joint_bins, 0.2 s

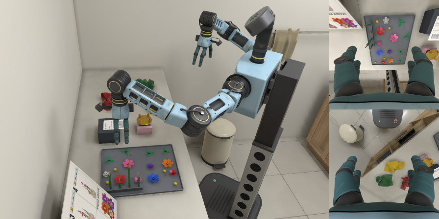R joints 99 24 -63 110 110 -115 2, 344 -50 1189, 0 0 -100, 0 100 0, 112, tips 19 -66 131, 19 66 131, -19 66 131, -19 -66 131. L joints 98 87 -74 75 -96 113 -64, 378 604 1123, 0 -1 -100, 64 -77 1, 112, tips 19 66 131, 19 -66 131, -19 -66 131, -19 66 131. Torso joints 730. Base. Camera -180 1256 1855, 40 -70 -59, -85 -53 6

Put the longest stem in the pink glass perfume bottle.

128 128 128 128 128 128 128 255 128 128 128 128 128 128 128 128 128 128 128 128 127 129 129 126 127 127 124 255 128 128 128 128 128 128 128 128 128 128 128 128 128 128 128 128
